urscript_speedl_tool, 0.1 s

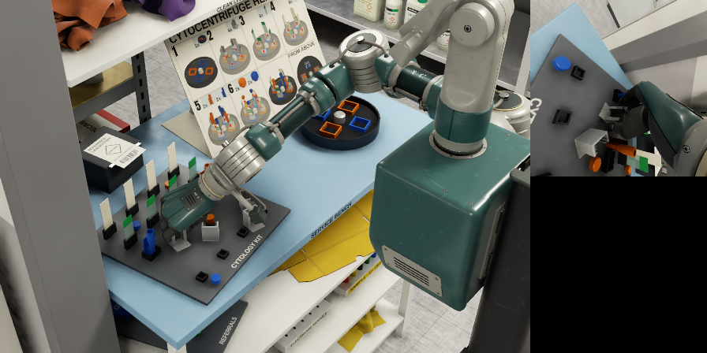R -176 1071 1113, -27 89 37, -80 1 -60, 15, tips 15 27 124, 15 70 125, 6 44 70, -10 41 62, -21 40 56. Base. Camera 1113, 0 64 77, 100 0 0

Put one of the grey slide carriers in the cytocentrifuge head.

speedl(in_tool([-0.050, -0.034, -0.098, -0.06, 0.04, -0.06]), a=5)
rq_move(254)
set_thumb([0.000, 0.000, 0.000])
set_index([0.000, 0.000, 0.000])
set_middle([0.000, 0.000, 0.000])
set_ring([0.000, -0.001, -0.015])
set_little([0.000, 0.000, 0.000])
set_base([0.000, 0.000, 0.00])
